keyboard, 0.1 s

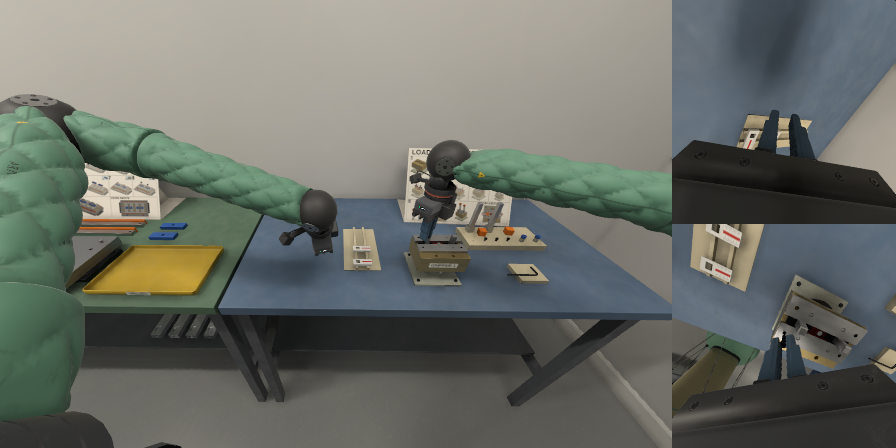R 250 386 487, 0 100 0, 80 0 60, 8. L -41 431 501, 0 87 50, -19 -49 85, 15. Base. Camera 545, 0 58 81, 100 0 0

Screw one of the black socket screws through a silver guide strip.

R> f4 s1 x8
